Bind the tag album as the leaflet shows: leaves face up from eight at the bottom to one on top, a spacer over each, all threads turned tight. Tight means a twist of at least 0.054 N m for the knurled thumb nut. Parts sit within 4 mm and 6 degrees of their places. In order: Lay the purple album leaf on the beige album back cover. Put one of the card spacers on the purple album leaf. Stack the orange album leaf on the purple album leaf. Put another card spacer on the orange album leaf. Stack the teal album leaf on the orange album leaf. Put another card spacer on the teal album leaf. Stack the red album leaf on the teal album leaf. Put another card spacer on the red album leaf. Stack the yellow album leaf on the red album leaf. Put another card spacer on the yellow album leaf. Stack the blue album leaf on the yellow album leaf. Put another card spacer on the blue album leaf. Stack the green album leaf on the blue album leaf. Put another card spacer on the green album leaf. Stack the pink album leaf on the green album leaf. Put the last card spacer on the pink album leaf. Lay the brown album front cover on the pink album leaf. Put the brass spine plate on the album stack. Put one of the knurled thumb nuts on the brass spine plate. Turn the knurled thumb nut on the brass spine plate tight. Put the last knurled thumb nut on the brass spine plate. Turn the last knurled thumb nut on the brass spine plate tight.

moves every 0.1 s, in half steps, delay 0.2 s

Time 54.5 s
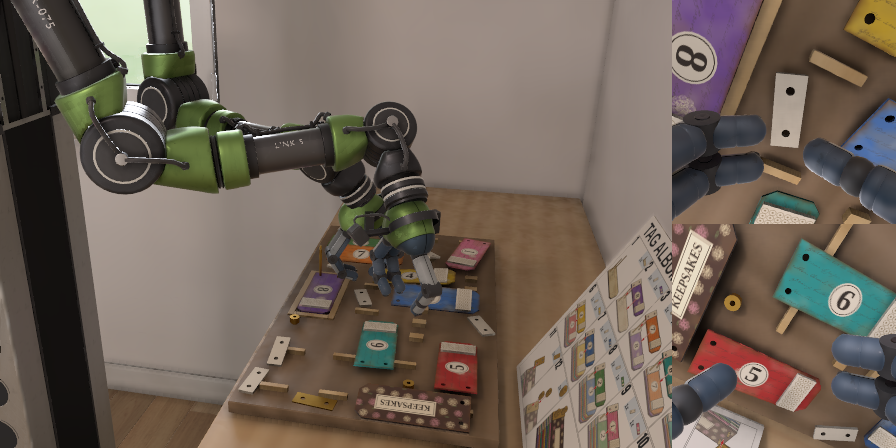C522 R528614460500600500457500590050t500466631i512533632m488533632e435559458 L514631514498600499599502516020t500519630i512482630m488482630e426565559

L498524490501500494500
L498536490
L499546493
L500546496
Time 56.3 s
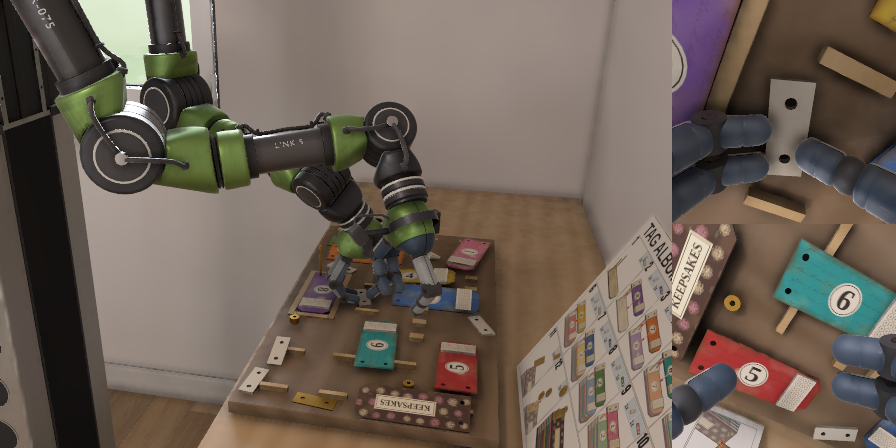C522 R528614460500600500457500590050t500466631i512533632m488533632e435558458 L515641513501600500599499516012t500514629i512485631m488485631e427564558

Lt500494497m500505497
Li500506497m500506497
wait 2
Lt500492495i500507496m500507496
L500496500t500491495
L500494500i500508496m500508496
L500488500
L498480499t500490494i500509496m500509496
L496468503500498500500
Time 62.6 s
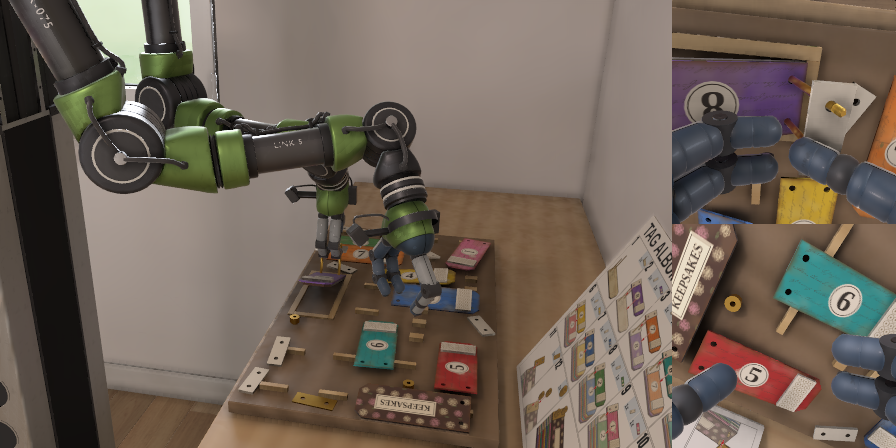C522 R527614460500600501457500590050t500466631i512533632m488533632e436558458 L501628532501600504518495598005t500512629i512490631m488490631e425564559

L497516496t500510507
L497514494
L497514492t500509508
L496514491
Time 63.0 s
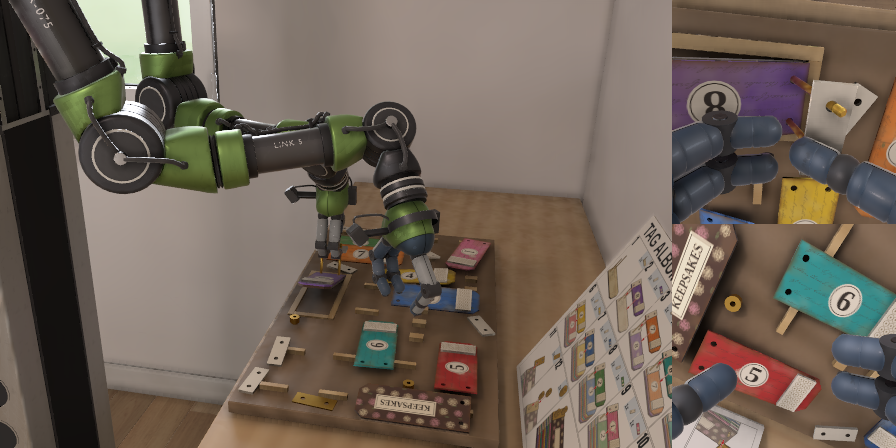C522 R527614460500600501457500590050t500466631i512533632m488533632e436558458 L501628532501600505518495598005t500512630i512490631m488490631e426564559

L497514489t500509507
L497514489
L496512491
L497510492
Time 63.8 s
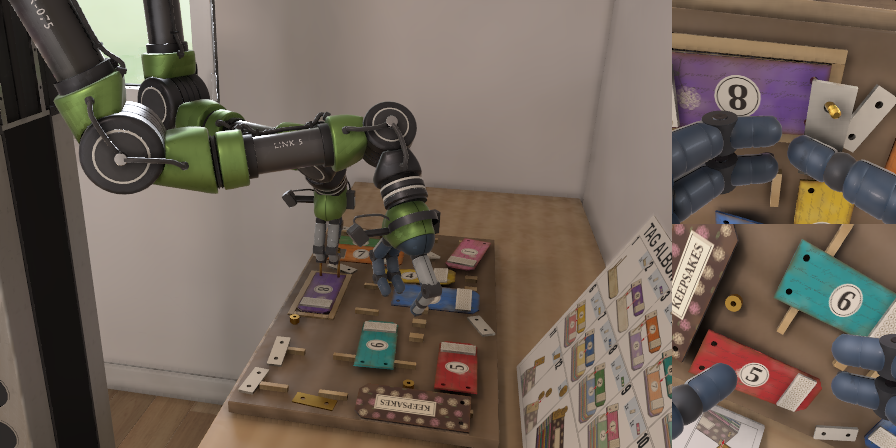C522 R528614460500600501457500590050t500466631i512533632m488533632e436558458 L500628528501600504518495598004t500511631i512490631m488490631e427564558

Lt500507503
Lt500506503
Lt500505502
Lt500504502
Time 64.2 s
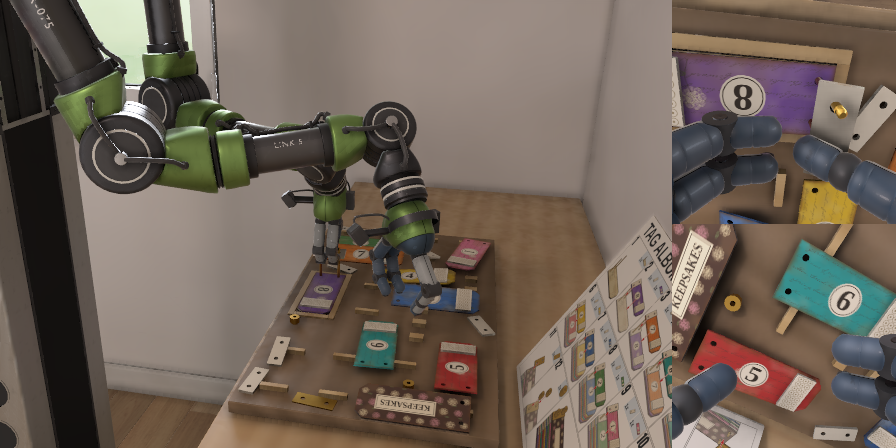C522 R528614460500600500457500590050t500466631i512533632m488533632e436558458 L500628527501600504518495598007t500514632i512490631m488490631e427564558

Lt500503502
Lt500502502
Lt500501502
L499504502
L497502501t500501501
L497496501t500501501
L497492501
L497488501t500500501
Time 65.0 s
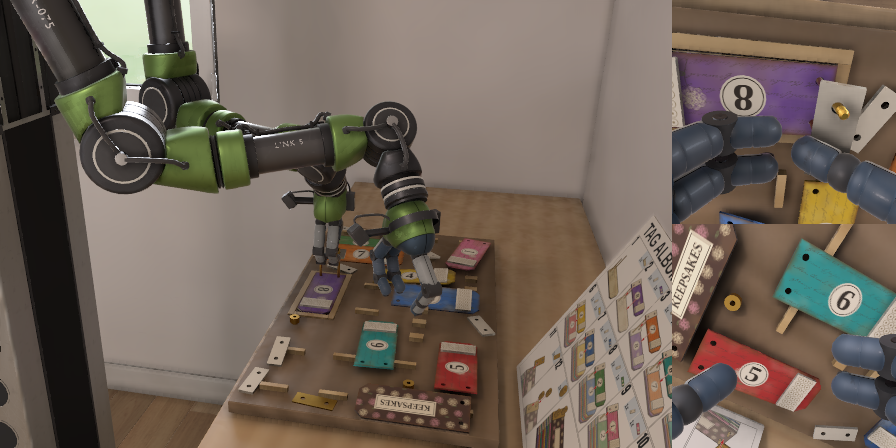C522 R528614460500600500457500590050t500466631i512533632m488533632e435558458 L500629527501600504518496598006t500513631i512490631m488490631e427564558

L497484501t500499500
L496482500t500498498
L496482500t500498498
hold
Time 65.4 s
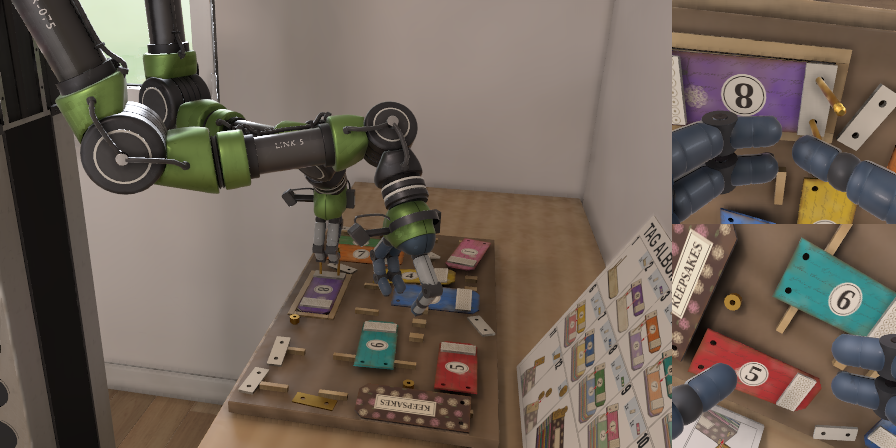C522 R528614461500600500457500590050t500466631i512533632m488533632e435559458 L500627527501600504518496598006t500513632i512490631m488490631e427565558

hold
hold
hold
L500494500
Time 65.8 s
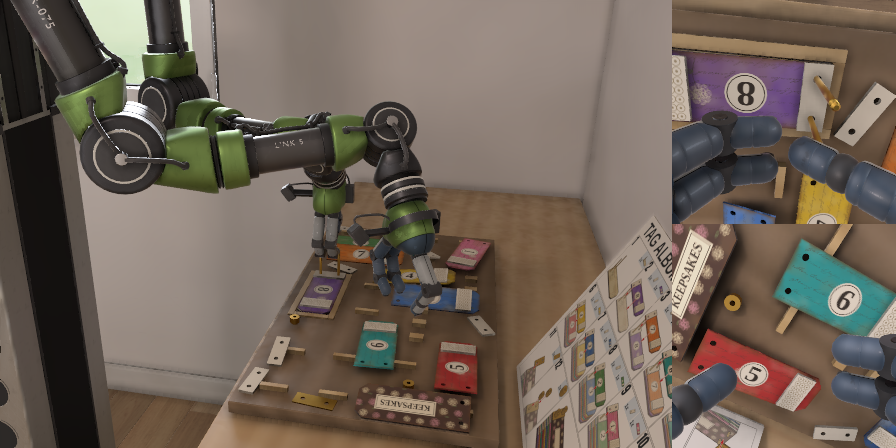C522 R528614461500600500457500590050t500466631i512533632m488533632e435559458 L500625527501600504518496598004t500511630i512490631m488490631e426564558

L499488502t500504500i500496500m500496500
L499478502499500497500t500512500i500488500m500488500
L498470508500500496500t500520500i500481500m500481500
L500460527503500495500t500519501i500481501m500481501
L503458551508500493500
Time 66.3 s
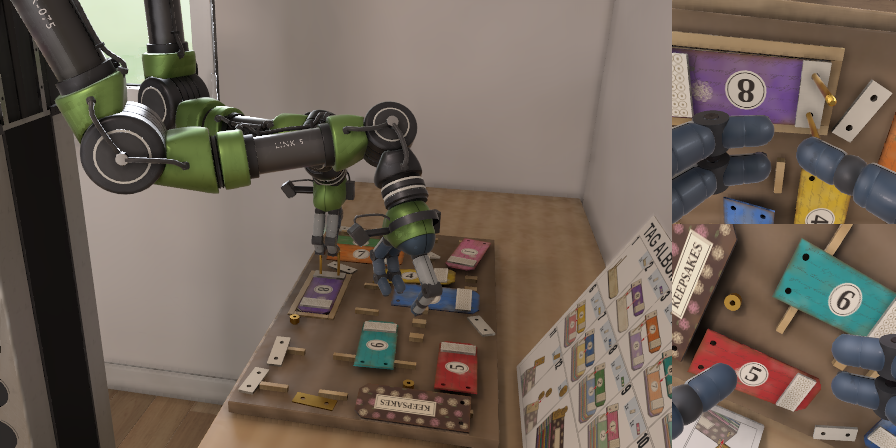C522 R528614460500600500457500590050t500466631i512533632m488533632e435559458 L500623527501600504518496598018t500518630i512483631m488483631e426564558

L508478588514500494500i500493501m500493501
L511510616521500495500
L513544631524500497500
L511566625523500499500
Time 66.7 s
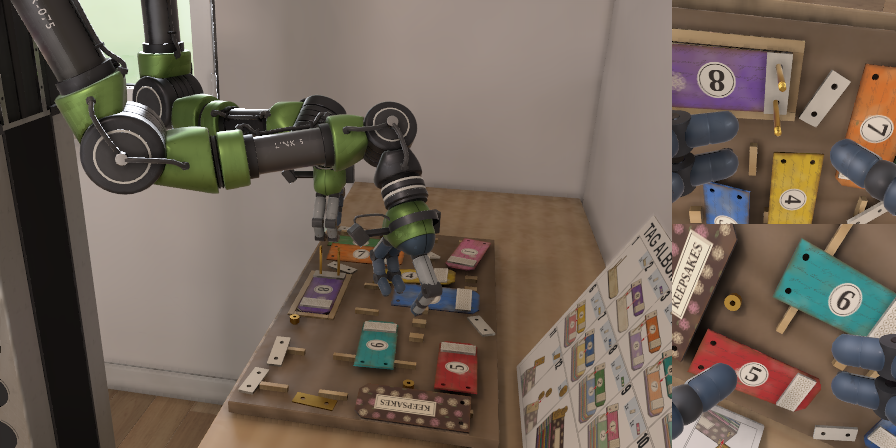C522 R528614460500600500457500590050t500466631i512533632m488533632e435559458 L501618536505600508518492598049t500534631i512468632m488468632e423565561

L509564599520500501500
L505550568
L502530539508500502500
hold
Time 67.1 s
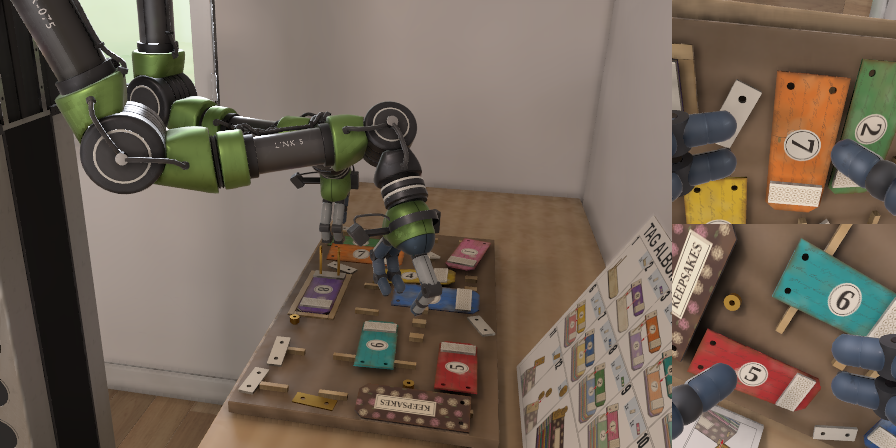C522 R528614461500600500457500590050t500466631i512533632m488533632e435559458 L503627554505598519518481596050t500534631i512467632m488467632e420564562

hold
hold
hold
hold
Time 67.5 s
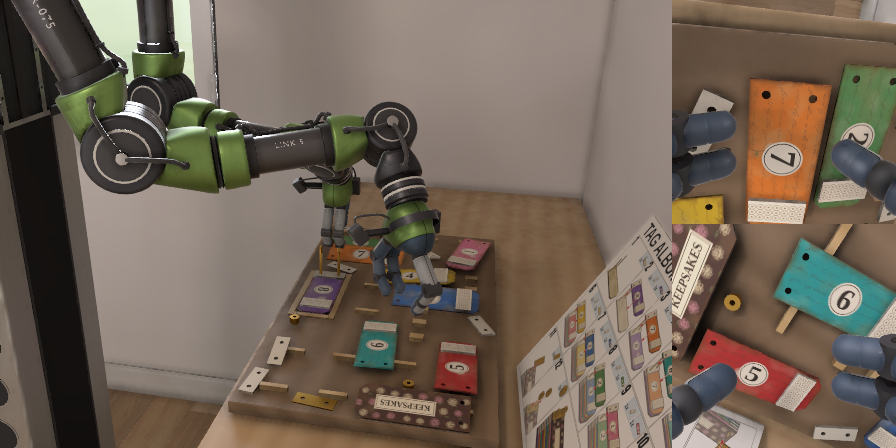C522 R528614461500600500457500590050t500466631i512533632m488533632e435558458 L504630558504598521518479596050t500534631i512467632m488467632e420564562

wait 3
L498502499
L499506502
L498514504
L499524506
L499532506
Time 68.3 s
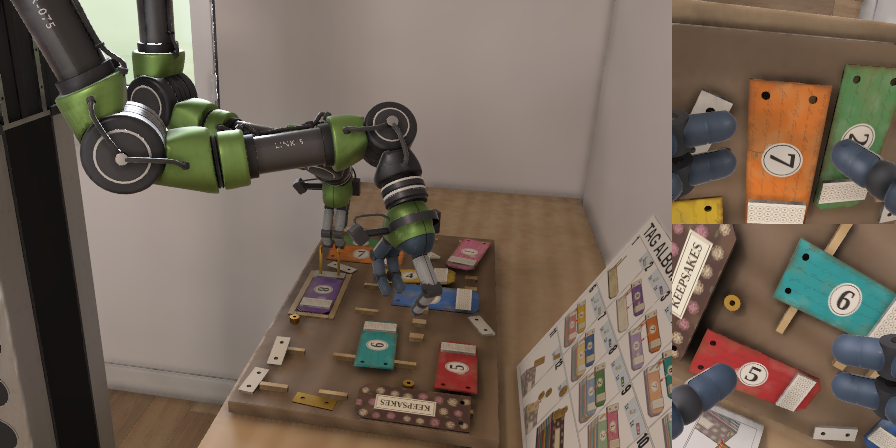C522 R528614461500600500457500590050t500466631i512533632m488533632e435558458 L504631558504598521518479596050t500534631i512467632m488467632e420564562

L500538509
L500540509
L500536509501502498500
L499528506
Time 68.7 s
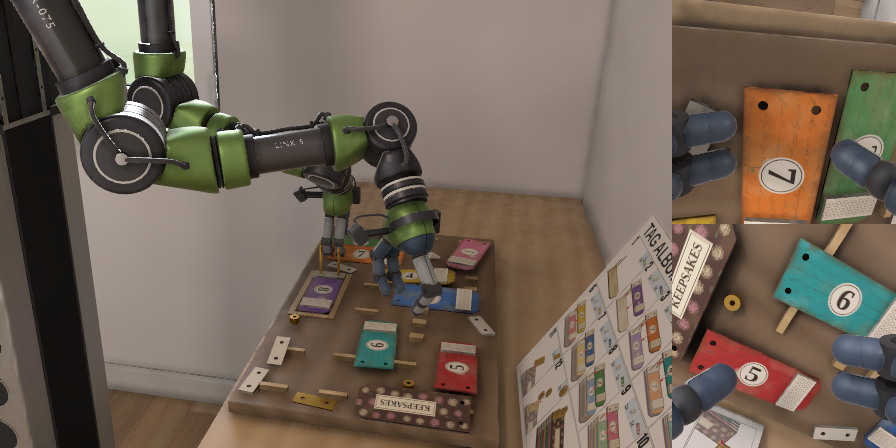C522 R528614461500600500457500590050t500466631i512533632m488533632e435558458 L504636559504598521518479596050t500534631i512467632m488467632e420564561

L498518504
L499510502500500500500
hold
Li500499501
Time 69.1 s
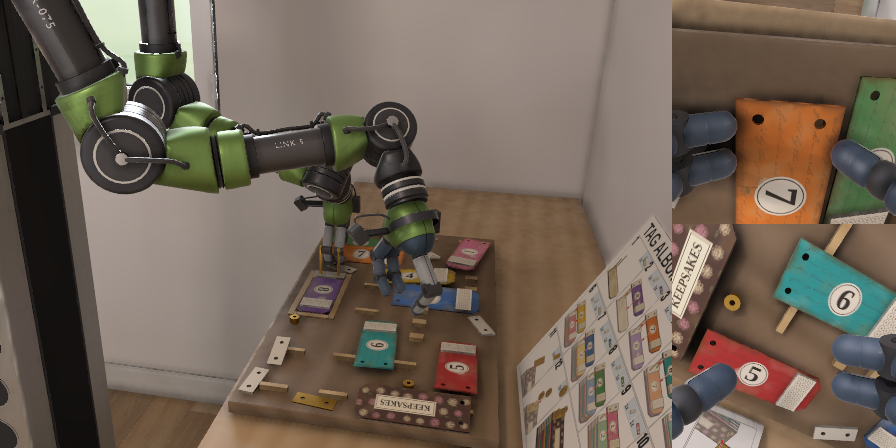C522 R528614461500600500457500590050t500466631i512533632m488533632e435558458 L504640560505598521519478596050t500534631i512467632m488467632e421564561

Lt500496498i500504499m500504499
Lt500495498i500505499m500505499
Lt500495499
Lt500499500i500501500m500501500
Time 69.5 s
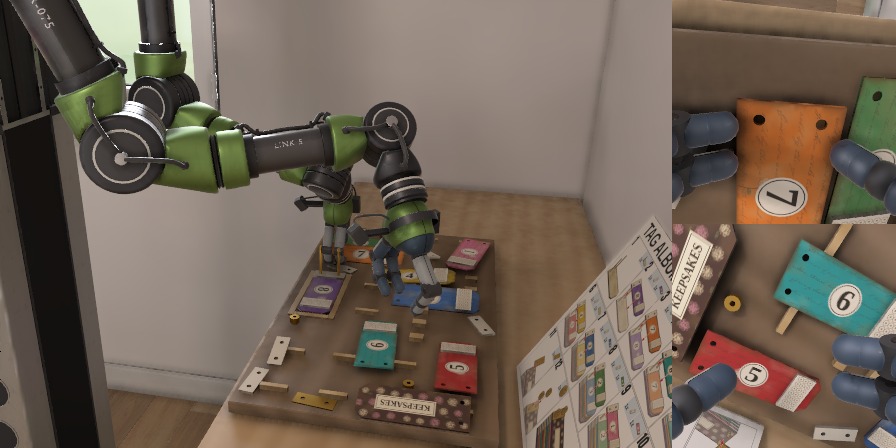C522 R528614460500600500457500590050t500466631i512533632m488533632e435558458 L504640560504598521519479596046t500532630i512469631m488469631e421564561

Lt500496498i500502499m500502499
Lt500493497i500504499m500504499
Lt500491496i500506498m500506498
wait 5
L498498499t500488495i500509497m500509497
L498496499t500484493i500511496m500511496
L498492499500500500500i500512496m500512496
L498488499
L498480499
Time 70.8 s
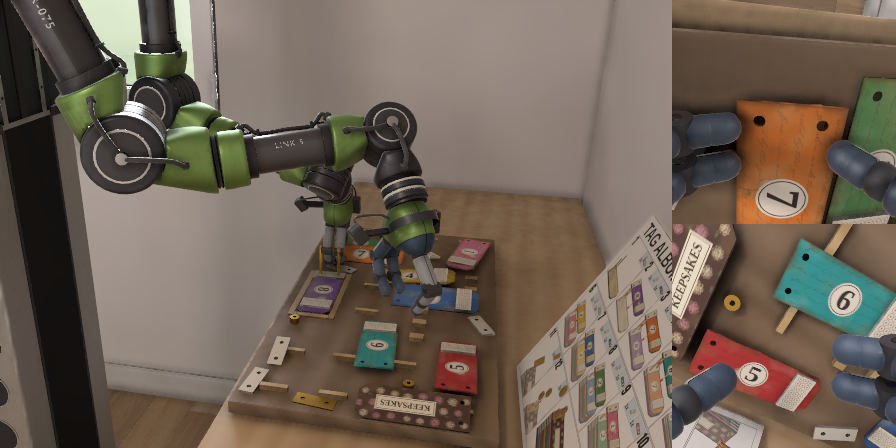C522 R528614461500600500457500590050t500466631i512533632m488533632e435558458 L504640560504598521519479596045t500532629i512470630m488470630e421564561

L497468496500504500500
L497442489499516502500
L492416476496534507500
L489406456494562512500
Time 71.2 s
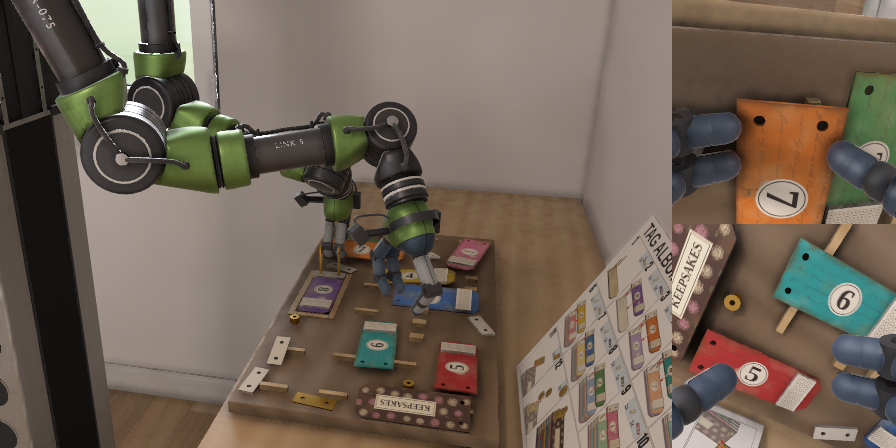C522 R528614461500600500457500590050t500466631i512533632m488533632e435559458 L504637560504598521520479596045t500532629i512470630m488470630e421564561

L485412438491588518500
L483438424490610519500
L481462416488622519500
L481482411485628515500
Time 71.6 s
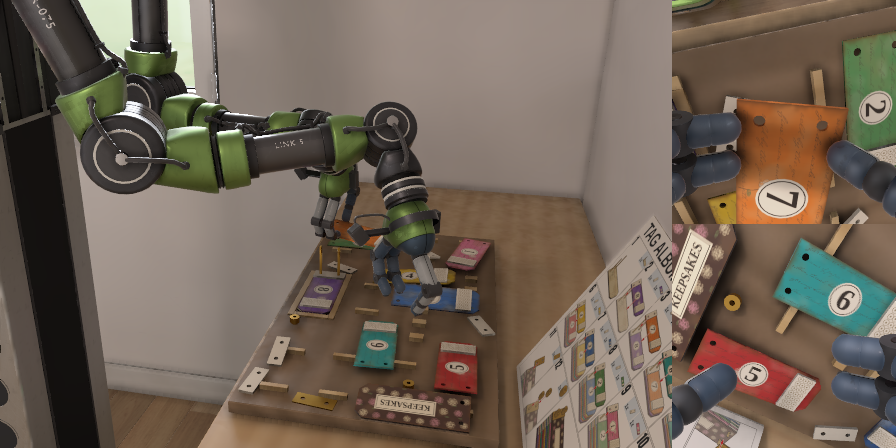C522 R528614461500600500457500590050t500466631i512533632m488533632e435558458 L503624553503599516551485585045t500532629i512470630m488470630e415564564

L481492411485630512500
L482496414485626508500
L485500420484616505500
L488506437486592502500
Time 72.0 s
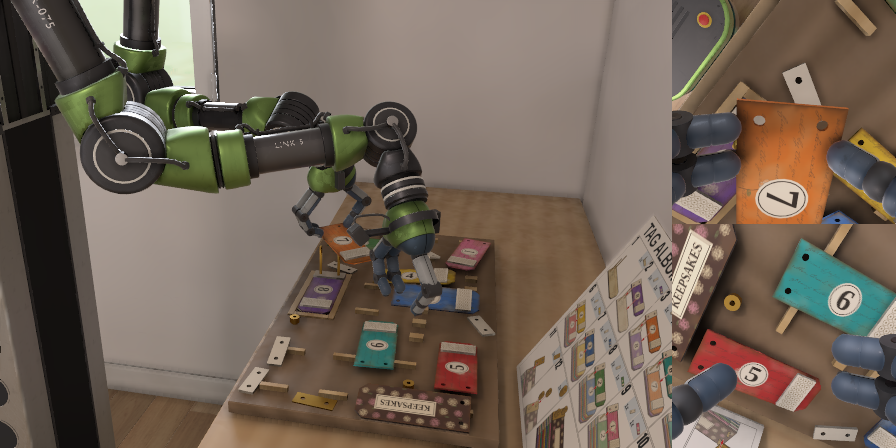C522 R528614461500600500457500590050t500466631i512533632m488533632e435558458 L500621539501600507594497534045t500532629i512470630m488470630e407563569

L492512455488564501500
L495512475494536499500
L496508487496518500500
hold
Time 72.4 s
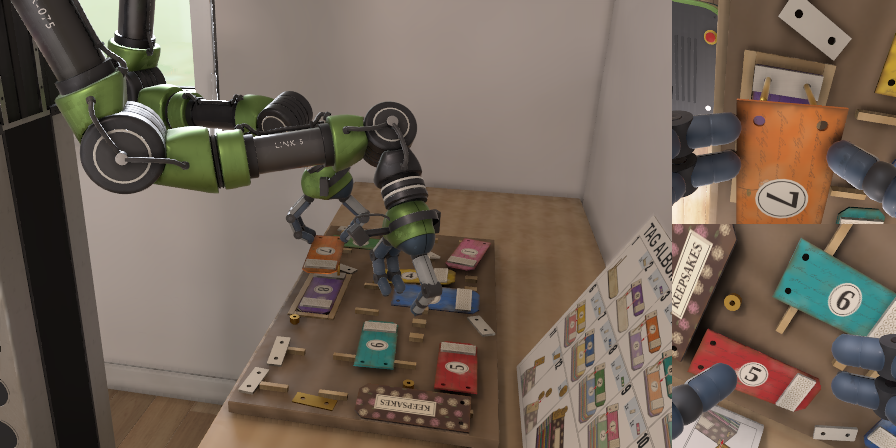C522 R528614461500600500457500590050t500466631i512533632m488533632e435558458 L498622530501600501599499487045t500532629i512470630m488470630e403562570

hold
L498500499
hold
hold
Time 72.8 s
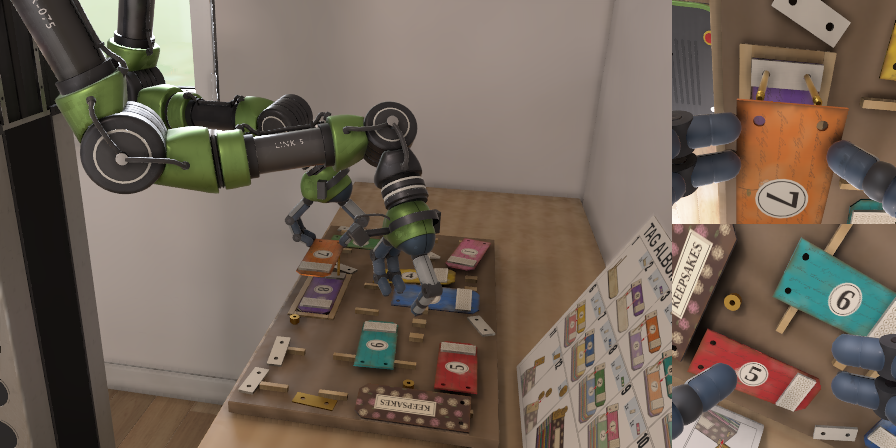C522 R528614461500600500457500590050t500466631i512533632m488533632e435558458 L498622529501600499598499481045t500532629i512470630m488470630e403562570

L498500504
L498502508
L499506511
L499506511
L498506508501500498500
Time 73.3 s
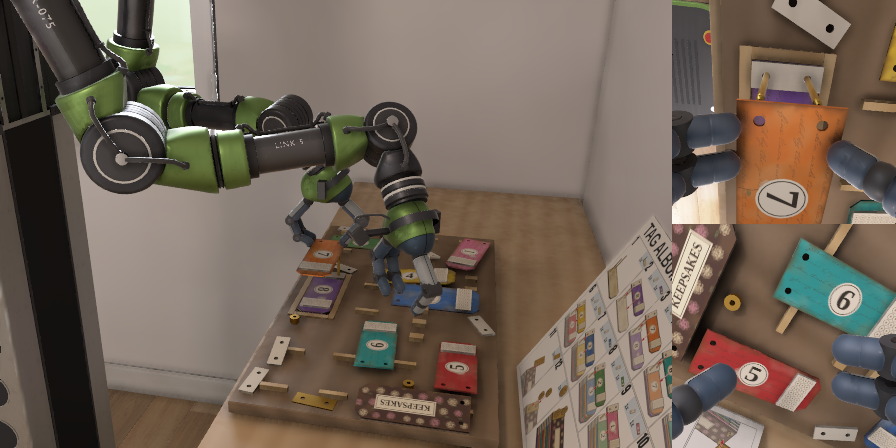C522 R528614461500600500457500590050t500466631i512533632m488533632e435558458 L498623529501600499598499482045t500532629i512470630m488470630e403561570

L497506505
L497508501
L498510499
L498512499
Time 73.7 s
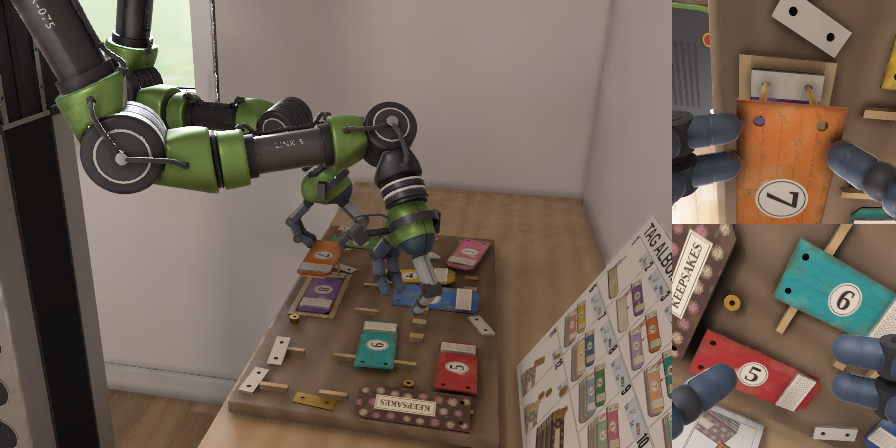C522 R528614461500600500457500590050t500466631i512533632m488533632e435558458 L498624530501600499598499482045t500532629i512470630m488470630e402561570

L498512499
L498514499
L498514499
L498514499
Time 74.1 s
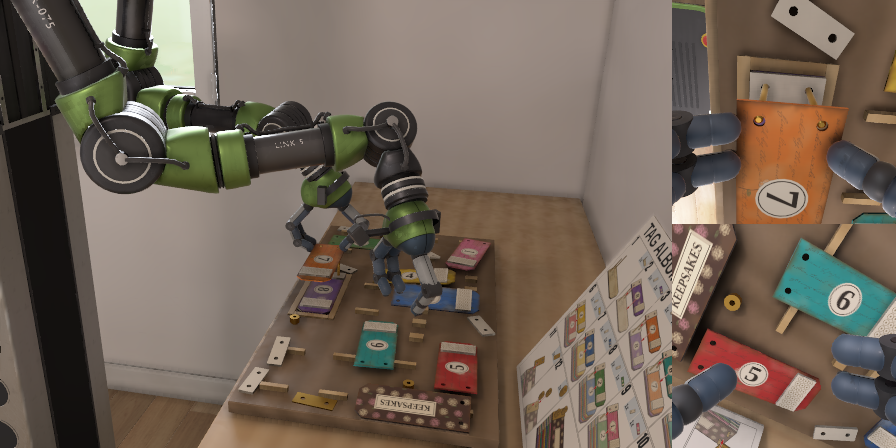C522 R528614461500600500457500590050t500466631i512533632m488533632e435558458 L498626530502600499598498482045t500532629i512470630m488470630e402561570

L498512499
L497512501
L497514501
L497514501
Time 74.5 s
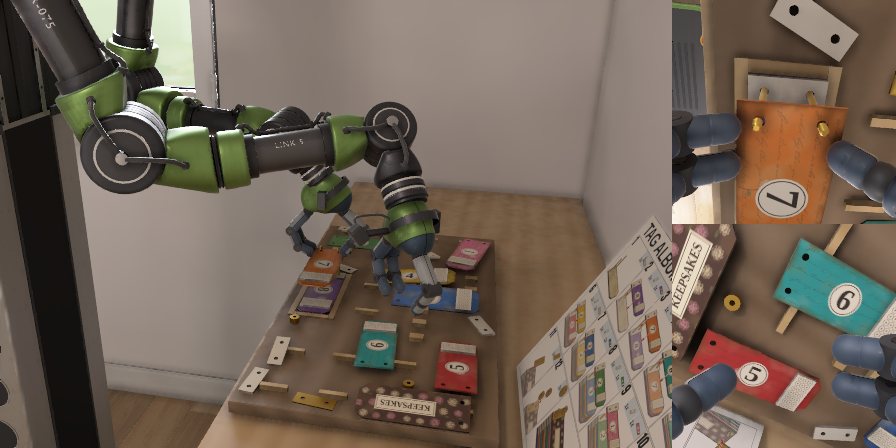C522 R528614461500600500457500590050t500466631i512533632m488533632e435558458 L498628530502600499598498481045t500532629i512470630m488470630e402561570

L498514499
L498512499
L498512499
L498514499
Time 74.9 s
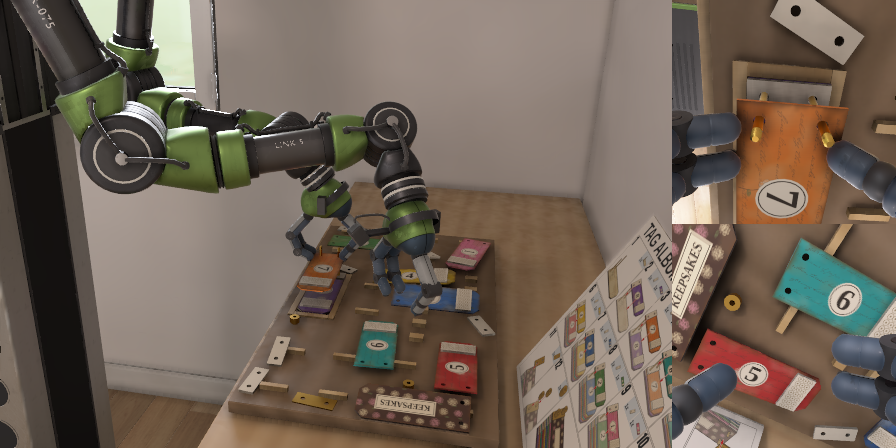C522 R528614461500600500457500590050t500466631i512533632m488533632e435558458 L498630530502600499598498482045t500532629i512470630m488470630e402561570

L498514499
L498514499
L498512499
L497514501
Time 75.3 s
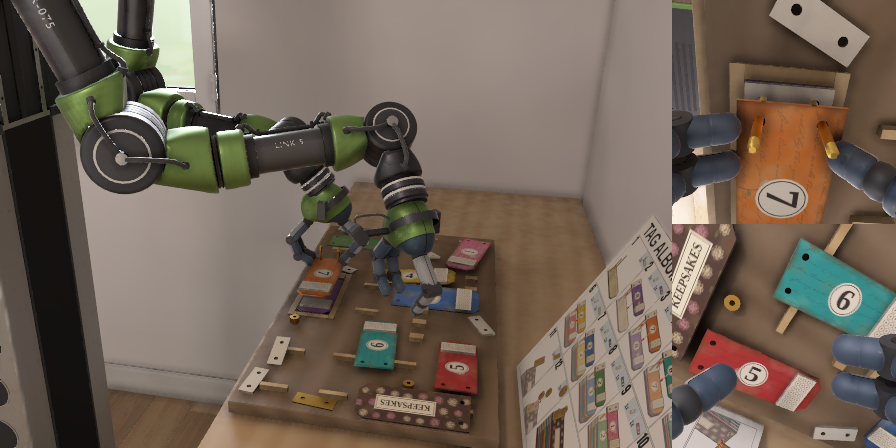C522 R528614461500600500457500590050t500466631i512533632m488533632e435558458 L498633530502600499598498482045t500532629i512470630m488470630e403562570

L497514501
L497514501
L498512499
L498512499
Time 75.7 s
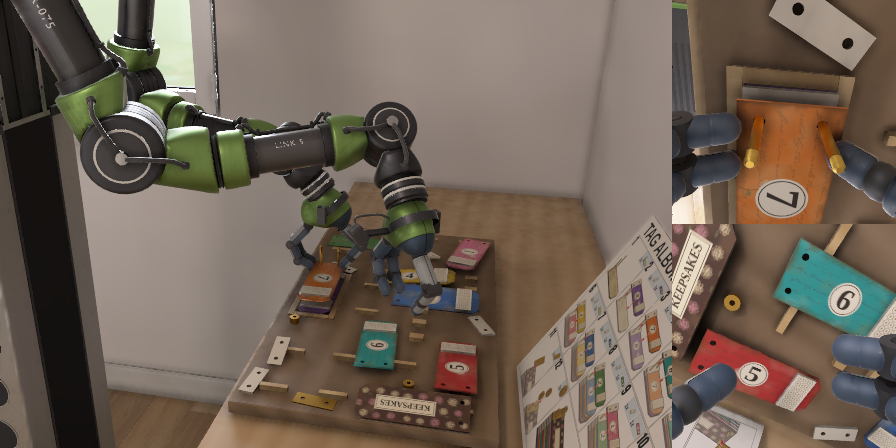C522 R528614461500600500457500590050t500466631i512533632m488533632e435558458 L498635530501600499598498482045t500532629i512470630m488470630e403562570

L498514499
L498514499
L498512499
L498508499
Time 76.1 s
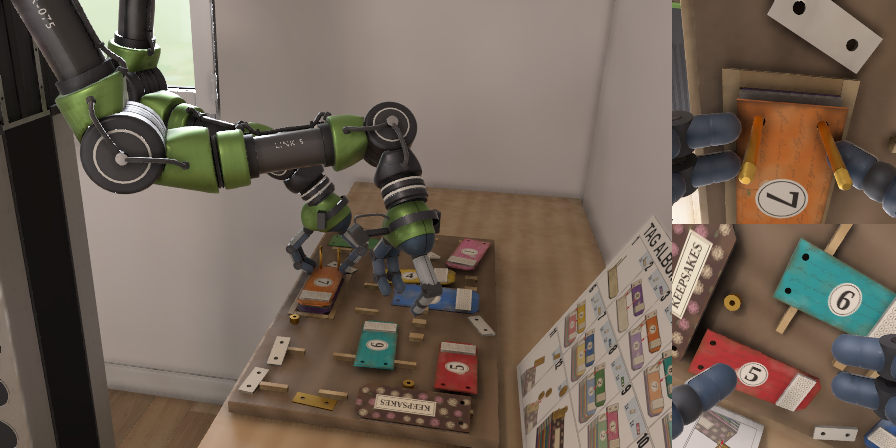C522 R528614461500600500457500590050t500466631i512533632m488533632e435558458 L498637530502600499598498482045t500532629i512470630m488470630e404562569

hold
hold
hold
L498500499t500488495i500509497m500509497
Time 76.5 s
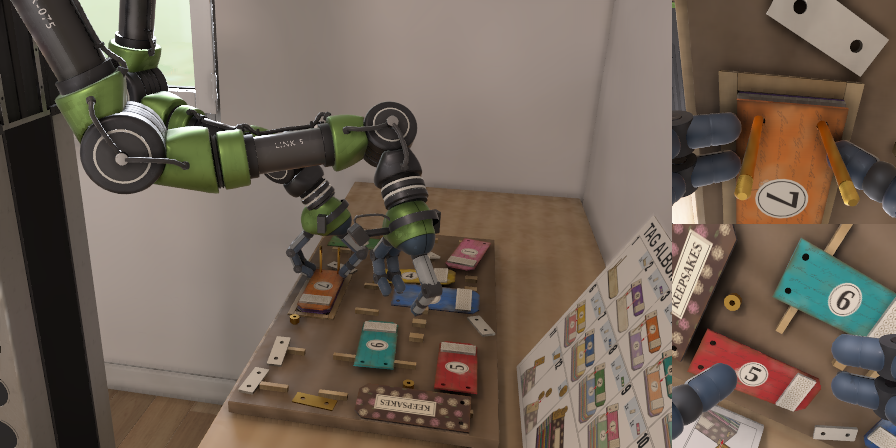C522 R528614461500600500457500590050t500466631i512533632m488533632e435558458 L498639530502600499598498482045t500532629i512470630m488470630e404562569

Lt500496498i500503499m500503499
Lt500501500i500499500m500499500
L498496499t500502501i500498501m500498501
L498494499t500504504i500496503m500496503
L498488499i500496504m500496504
L497480501
L497466501m500499501
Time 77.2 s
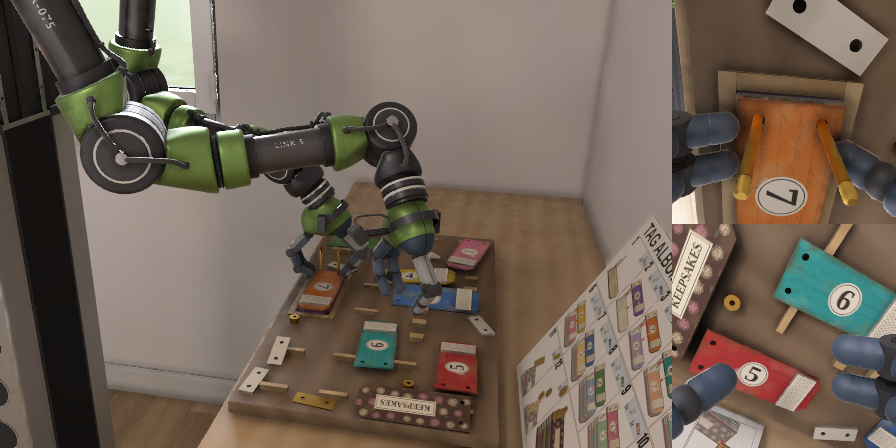C522 R528614461500600500457500590050t500466631i512533632m488533632e435558458 L498639530502600499598498482049t500534631i512468632m488468632e404562569

L497440501
L499418502500498500500
L510416507498488499500
L524432515497472501500
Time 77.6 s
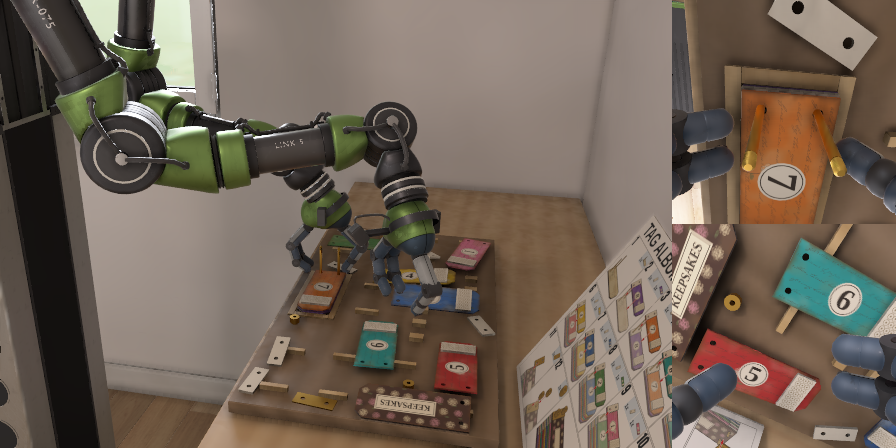C522 R528614461500600500457500590050t500466631i512533632m488533632e435558458 L498634530502600499598498482054t500536633i512465634m488465634e403562570

L550456530494440503500t500497499i500503499m500502499
L577478547492408507500t500499499i500501500m500501500
L601490562488382510500t500497499i500502499m500503499
L615496569490366511500t500494498i500504499m500505499
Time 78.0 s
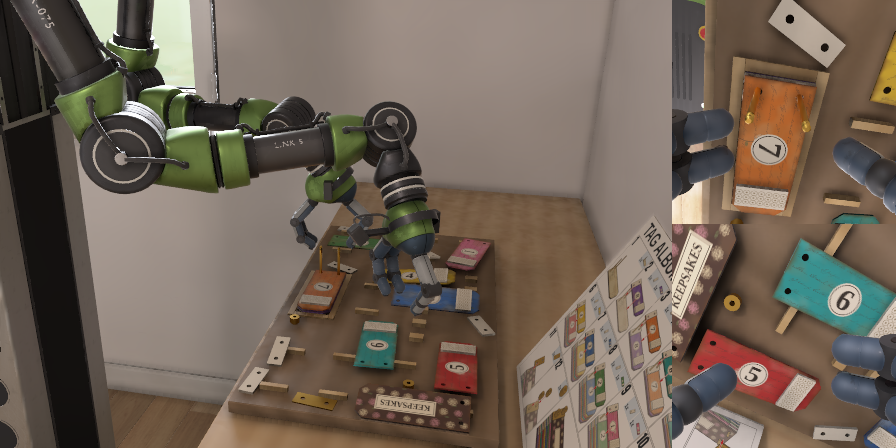C522 R528614461500600500457500590050t500466631i512533632m488533632e435558458 L501623532501600498600498494053t500535633i512466634m488466634e404562569

L623496576491358513500t500493498i500505499
L625498576492354516500t500502500i500499499m500499499
L626496579493354519500t500505500
L624500578493354521500
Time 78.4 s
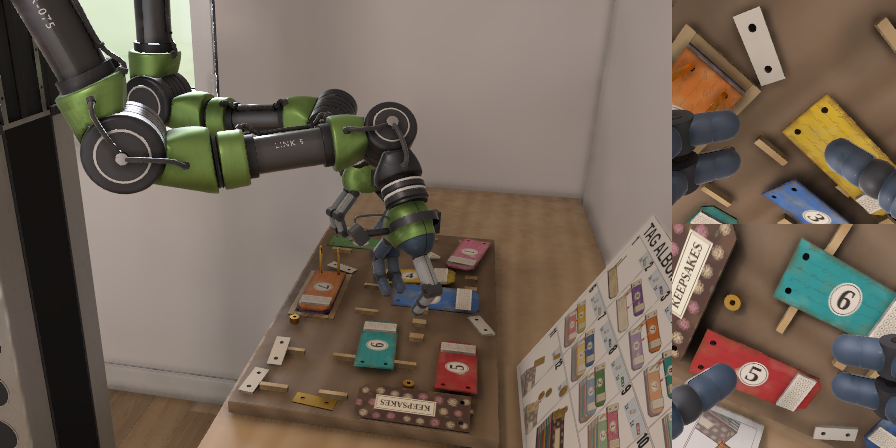C522 R528614460500600500457500590050t500466631i512533632m488533632e435558458 L518622542498600491583506556043t500530631i512469633m488470633e421564561

L620512576495360522500
L611528569495372522500m500499500
L586534556497398519500
L557532541499428515500
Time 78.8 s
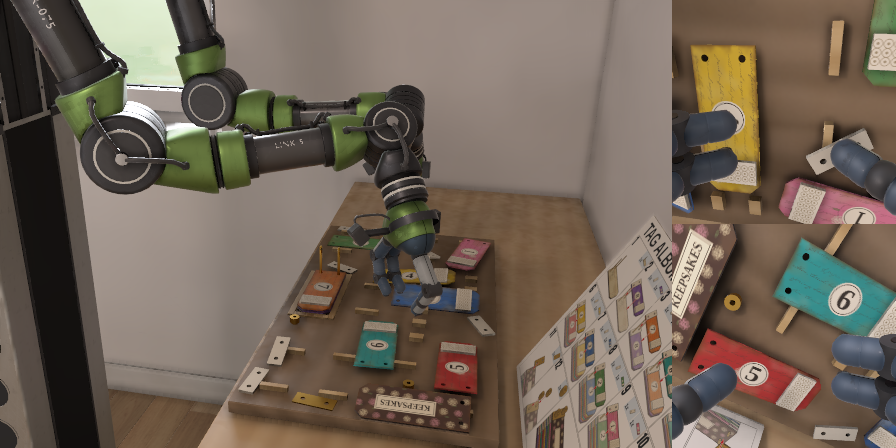C522 R528614461500600500457500590050t500466631i512533632m488533632e435559458 L537623553497599484519516597050t500534631i512467633m488467632e450561556

L530522525500458509500
L512510511
hold
hold
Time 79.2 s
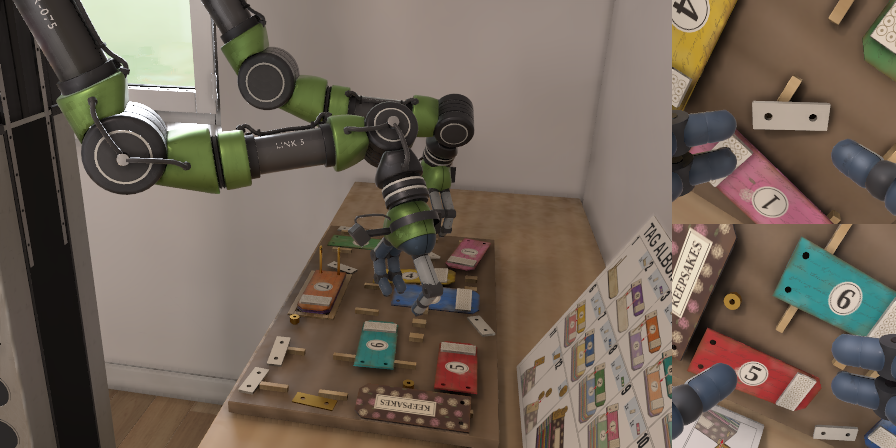C522 R528614461500600500457500590050t500466631i512533632m488533632e435559458 L549629561496598481470517594051t500534631i512467633m488467632e472551558

hold
hold
L498502499
L496504498
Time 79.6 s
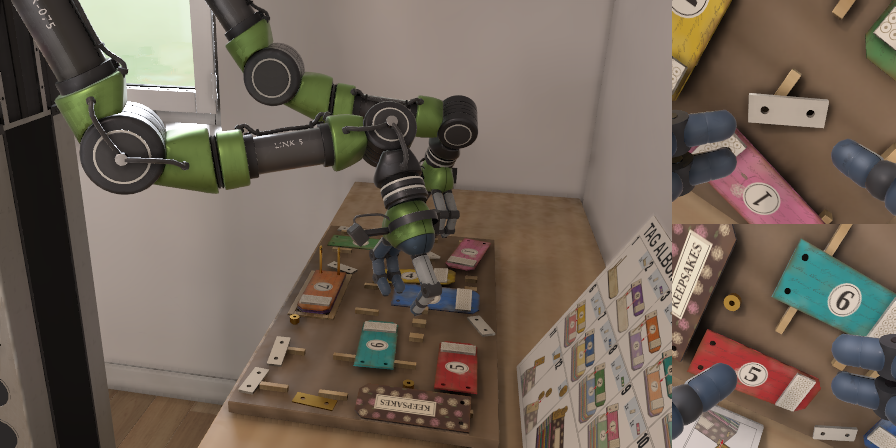C522 R528614461500600500457500590050t500466631i512533632m488533632e435559458 L549629561496598481469517593051t500534631i512467633m488467632e473551558

L495512497
L494522495
L495532493501500498500
L496538491
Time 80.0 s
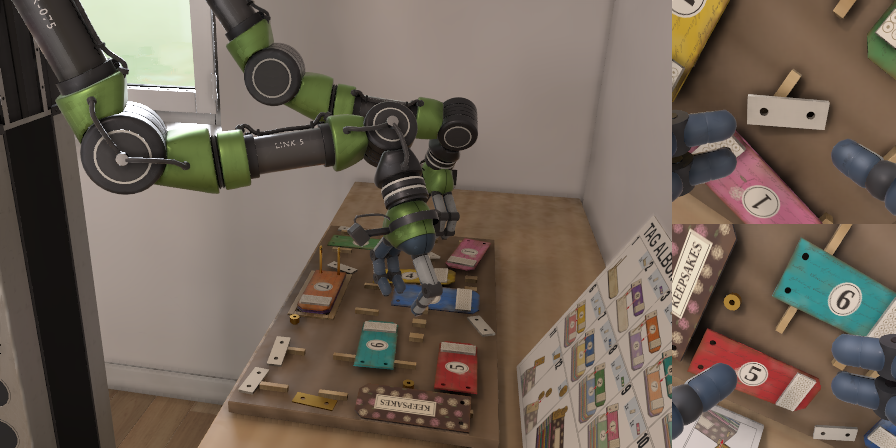C522 R528614461500600500457500590050t500466631i512533632m488533632e435559458 L549630561496598481469517593051t500534631i512467633m488467632e473551558

L496540491
L497536492
L497526494
L497516496
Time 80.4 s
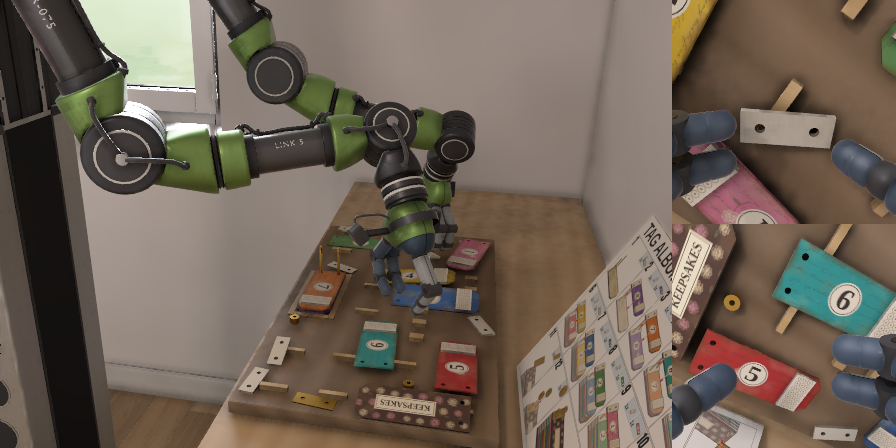C522 R528614461500600500457500590050t500466631i512533632m488533632e435559458 L549637559497598481469517593051t500534631i512467633m488467632e474550558

L496508498
hold
hold
Lt500496499i500504498m500504498
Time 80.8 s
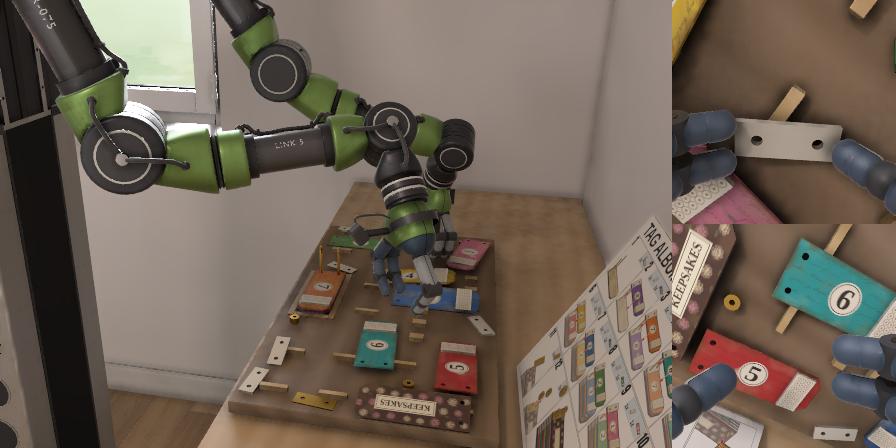C522 R528614461500600500457500590050t500466631i512533632m488533632e435559458 L549640559497598481469517593051t500534631i512467633m488467632e476549557

Lt500495499i500505498m500505498
Li500500499m500500499
L496500498t500496499
Lt500498499i500502499m500502499
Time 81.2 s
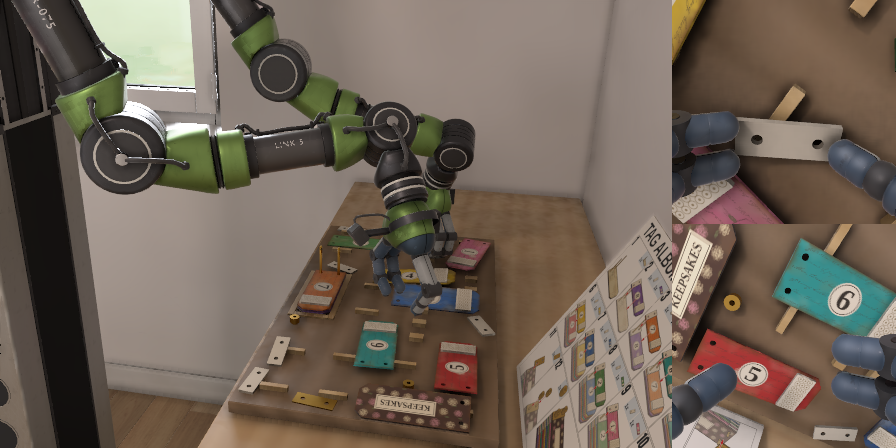C522 R528614461500600500457500590050t500466631i512533632m488533632e435559458 L549639559497598481469517593045t500531630i512469631m488469631e476549557

Lt500496499i500505499m500505499
Lt500496499
Lt500495498i500505499m500505499
Lt500494498
Lt500493497m500505498
Li500506498m500506498
hold
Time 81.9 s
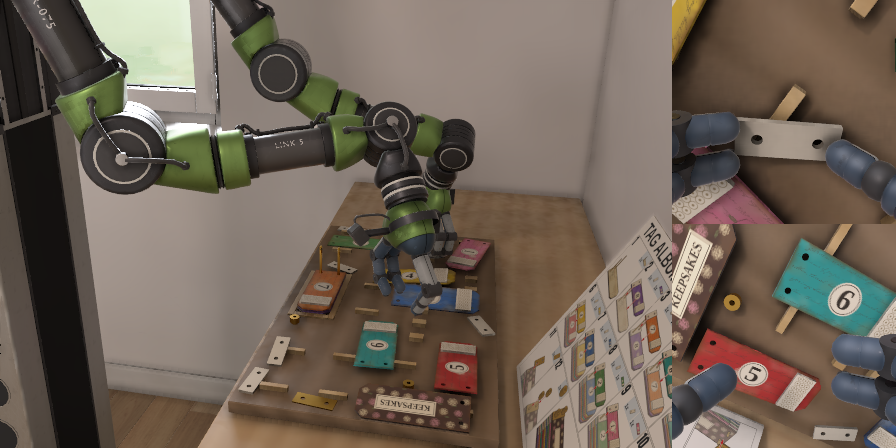C522 R528614461500600500457500590050t500466631i512533632m488533632e435559458 L549640559497598481469517594045t500531630i512469631m488469631e476549557

Lt500492497i500507498m500507498
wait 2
R493504501500486500500 L498498499t500490496i500508498m500508497
R487514504498468499500 L498496499t500489496
R474534511496432500500 L498492499t500488495i500509497m500509497
R462552516493400501500 L498486499
R454564519492376503500 L497476501t500487495i500510497m500510497
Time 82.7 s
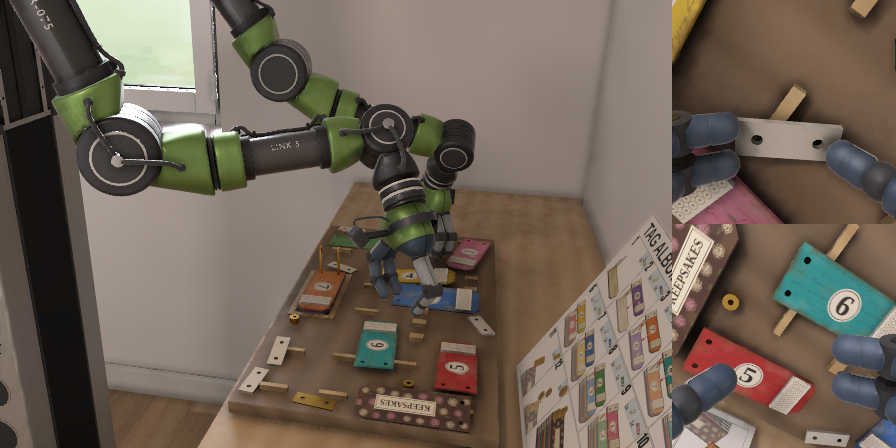C522 R527615461500600500449500586050t500466631i512533632m488533632e434559458 L549640559497598481469517593045t500531629i512469631m488469631e476549557

R451566520490368502500 L494464499501504498500
R459556514493388501500 L482438491502520496500t500486494i500511497m500511496
R471540512494418499500 L464412479502540492500
R484522505496452498500 L436406462505570487500
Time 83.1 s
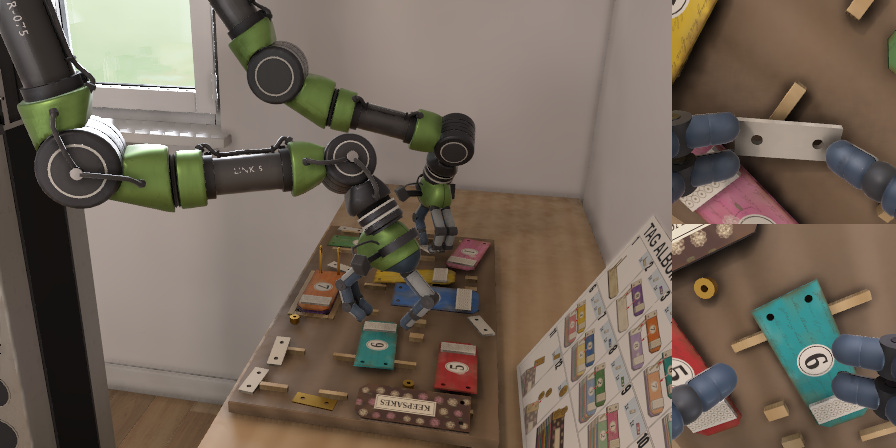C522 R520625464499600495408501539050t500466631i512533632m488533632e422563456 L549636559497598481470517594045t500531629i512469631m488469631e474550557

L411418451507598483500t500484493i500512496m500512496
L391444441508620480500
L383468439508632480500
L379484437510636481500
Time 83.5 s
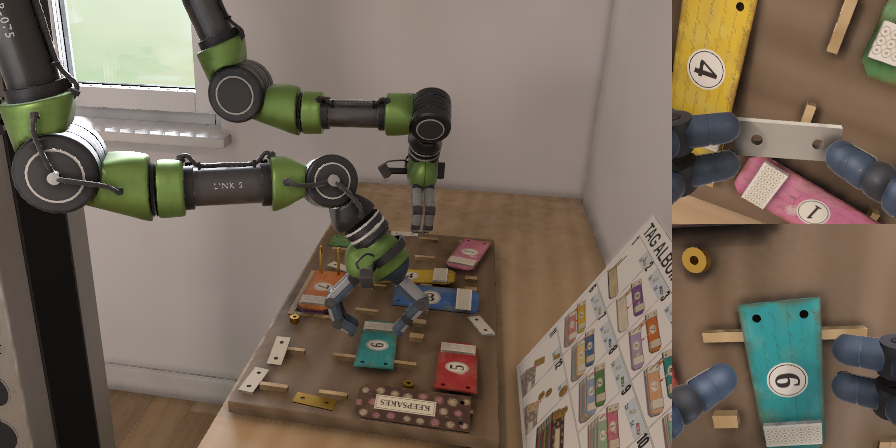C522 R518629465501600492401502513050t500466631i512533632m488533632e416564454 L540623553498599484507516598045t500531629i512469631m488469631e458558556

L379492437510638481500
L380496435511638483500
L382498436510638485500
L387498436511634488500
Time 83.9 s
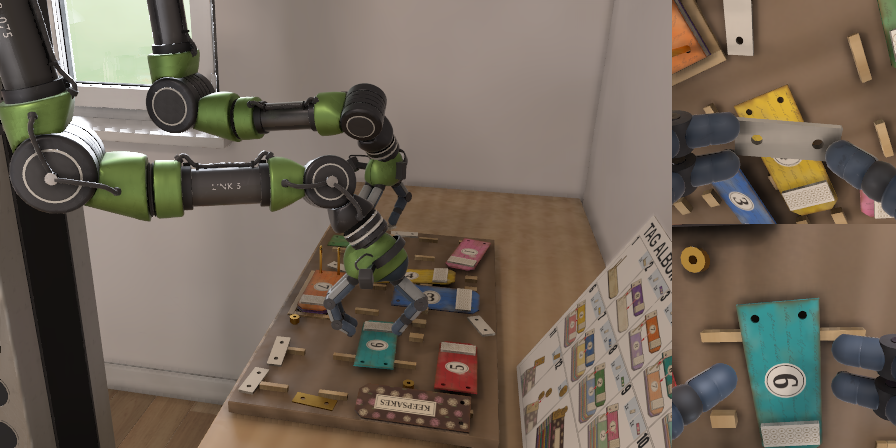C522 R518629465501600493401502512050t500466631i512533632m488533632e415564454 L522621544498600491572508569045t500531629i512469631m488469631e430564558

L394500440510626489500
L417506452508600493500
L441512467505572496500
L465512481502542496500
